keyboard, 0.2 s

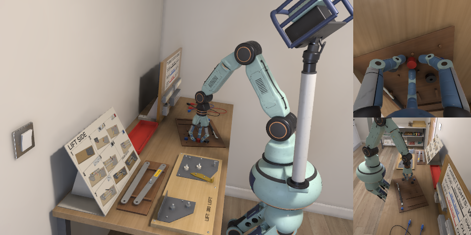R 193 756 1569, 0 100 0, -75 0 67, 33, tips 0 -25 146, 21 12 147, -21 12 147. Base. Camera 784, 3 38 93, 100 -9 0

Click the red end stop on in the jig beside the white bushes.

> x10 thumb 0 5 -1 index -5 -3 -1 middle 5 -3 -1
